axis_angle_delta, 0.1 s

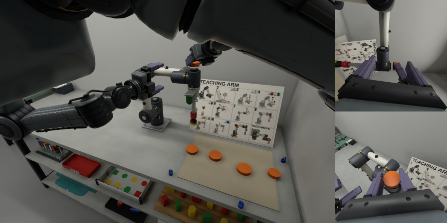R 531 -140 417, 56 64 -53, 76 -65 0, 43. L 418 -42 375, 99 -14 3, -4 -8 100, 84. Base. Camera -113 -387 585, 74 44 -51, 49 -87 -5

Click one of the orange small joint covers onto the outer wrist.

right position: 0.0 0.0 -0.5; rotation: 0.00 0.00 1.00 0.5; gripper: 3.3
left position: 0.0 0.0 0.0
base: 0.0 0.0 0.0
